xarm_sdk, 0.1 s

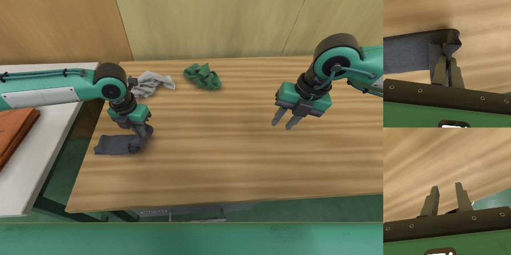R 446 -269 951, 0 9 -100, -32 -94 -8, 30. L 466 172 875, -1 -11 -99, -28 -96 11, 6. Base. Head 0 52. Camera 130 0 1338, 61 0 -79, 0 -100 0
right.set_servo_cartesian([445.6, -268.9, 951.0, -175.4, 1.6, -18.4])
right.set_gripper_position(233)
left.set_servo_cartesian([466.5, 171.6, 874.8, 173.8, -1.0, -16.0])
left.set_gripper_position(48)
base.move(0.0, 0.0, 0.0)
head.move(-0.1, 52.0)

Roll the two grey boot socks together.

right.set_servo_cartesian([445.6, -269.2, 950.7, -175.4, 1.7, -18.4])
left.set_servo_cartesian([467.7, 180.0, 878.2, 166.0, -0.6, -11.5])
left.set_gripper_position(34)
base.move(0.0, -0.1, 0.0)
head.move(-0.2, 52.0)
